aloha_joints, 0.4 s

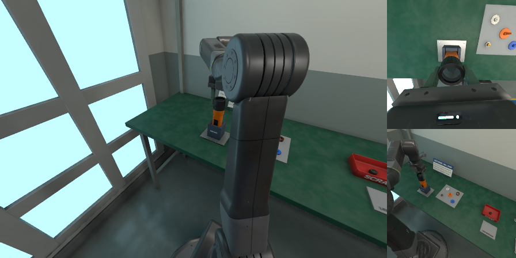R joints -40 26 60 0 95 -147, 488 274 201, -1 0 -100, 12 -99 0, 56. Torso joints 256. Base. Camera -96 48 512, 67 43 -60, 54 -84 0
[-0.695, 0.448, 1.043, 0.005, 1.653, -2.566, 0.51, 0.256, 0.000, 0.000, 0.000]

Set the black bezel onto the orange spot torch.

[-0.697, 0.448, 1.046, -0.002, 1.651, -1.690, 0.41, 0.256, 0.000, 0.000, 0.000]
